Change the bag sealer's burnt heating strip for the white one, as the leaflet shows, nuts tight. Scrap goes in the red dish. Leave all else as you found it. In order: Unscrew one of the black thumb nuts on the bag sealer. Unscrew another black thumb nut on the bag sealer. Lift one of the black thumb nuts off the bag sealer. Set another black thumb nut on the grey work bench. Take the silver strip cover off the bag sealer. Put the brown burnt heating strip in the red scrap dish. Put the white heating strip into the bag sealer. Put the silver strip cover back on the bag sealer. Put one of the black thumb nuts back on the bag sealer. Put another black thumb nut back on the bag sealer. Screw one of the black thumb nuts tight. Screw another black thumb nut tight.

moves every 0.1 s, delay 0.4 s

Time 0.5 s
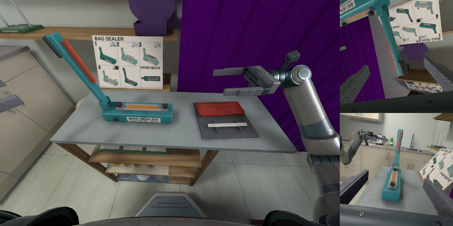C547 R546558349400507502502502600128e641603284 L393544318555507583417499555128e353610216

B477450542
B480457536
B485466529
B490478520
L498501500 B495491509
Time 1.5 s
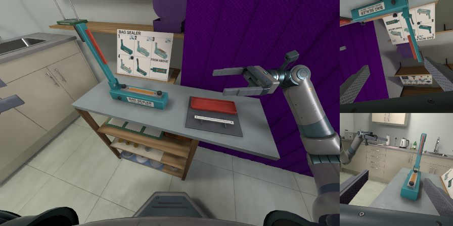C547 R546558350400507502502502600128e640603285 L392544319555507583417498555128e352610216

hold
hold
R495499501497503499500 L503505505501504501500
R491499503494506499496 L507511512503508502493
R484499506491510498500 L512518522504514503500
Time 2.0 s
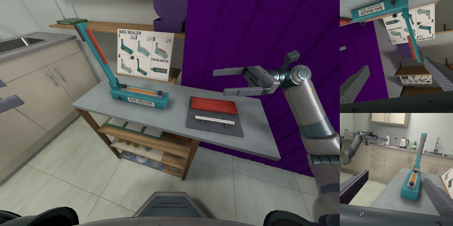C547 R546558350400507502502502600128e640603285 L393544318555507583417498555128e352610216

R479500508488514497497 L516523529505518504490
R476499509486516497500 L523524532506521505500
R475500509484517497497 L529523532507522507496
R475500509484517497500 L535519530507522509500
R476500509484518497500 L539515529507521510497
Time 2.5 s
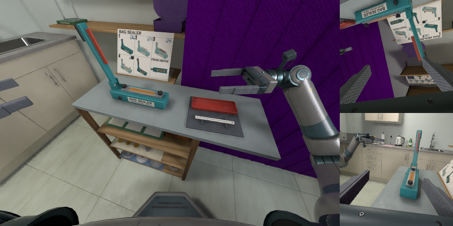C547 R542558352401510510511510599121e642600284 L396549324565506576424494565118e352612222

R476500508484518497500 L543511527508520511500
R477501508484518497495 L546509525508520511500
R477501508484518497500 L547507523508520512500
R479501508484518496497 L547505522508519513495
R480501508485517497500 L545504519508518513500e485458549
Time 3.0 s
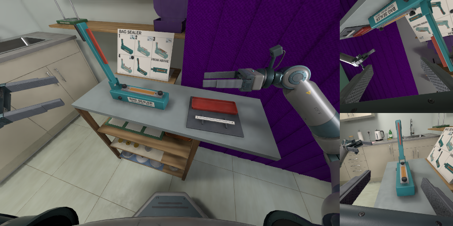C547 R531559356407519530535531589118e647589285 L410557337584508553449479584111e348609239

R482502508486516497500 L542503517508516513500e486452545
R483502507486515497500 L538502514507515513500e491458545
R484502507487515497500 L535501512507514513500e503476551
R485503506487515497495 L534501512507513513495e517495561
R484504507486516497500 L536501512508514514500e525501567
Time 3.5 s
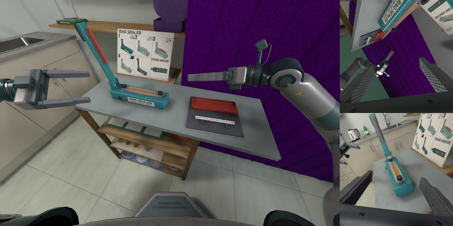C547 R523560359417532545555546569110e644581295 L429559346594519530478463591106e343595259

R484504507485516497497 L538500513508515515500
R484504507485517497500 L537500514509515516500
R484505506484517496500 L535499515509515517496
R485505506484518496500 L532500514509515518500
R485506506484518496495 L529499515509515518497
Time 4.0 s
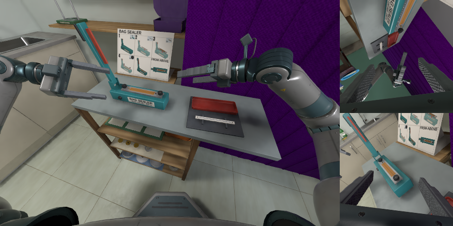C547 R516562362429545554570555546102e634577309 L443561351593534513505453588101e348589282

R486506506484518496500 L525499515509514519500
R486507506484518496497 L522499516508514519500
R486507505484518496500 L519498516508513520500
R487507505484518496500 L515498517508512520496
R488508504484517496500e462479521 L511496517508512521500e530459536
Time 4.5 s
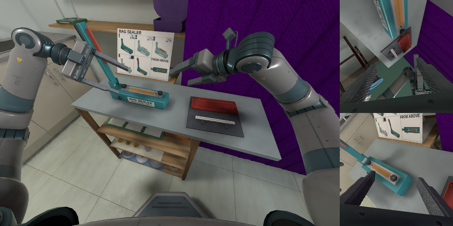C547 R510565365445561558580558515097e618569324 L455561357584554499535447577094e362582307

R488508504484517496495e467473517 L507494518508512521500e525452530
R489508504484517496500e472467514 L502492518508511521500e522445525
R489508504484518496497e474464512 L498489519508510522495e520443520
R489508504484518496500 L492486521507509522500
R490508504484518496497e476465508 L487483522507508523500e522439514
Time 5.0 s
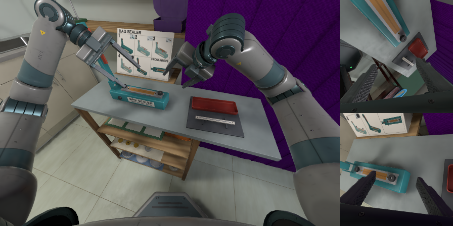C547 R504568368462576553582554482089e602560334 L461560364565576492562453563090e375567324

R490509503484517497500e479463506 L482480523506507523500e520435508
R491509503485517497500e479463504 L478478523506506524494e518433503
R492508503485517497500e478468503 L474479524506505524500e519439501
R492509503484517497495e475473503 L471486525506505524497e520446500
R493510504484518496500e474480504 L471503526506505522500e515460498
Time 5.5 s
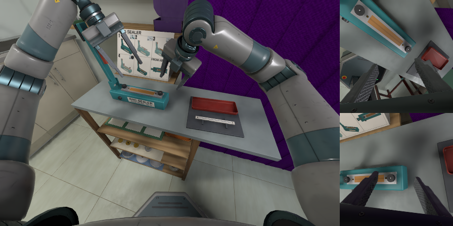C547 R499572370479588541576541451083e591546338 L458556373538592493582470550085e383543330

R492510503484518496497e472484504 L473521525505504520500e508472496
R492509503484518496500e472489504 L479540521504503514500e499484494
R492510502484517497500e473489503 L485552516503501508497e493493494
R493509502485516497500e475487502 L490559511e491506497
R494508502486515497497e478486500 L494558508501500501500
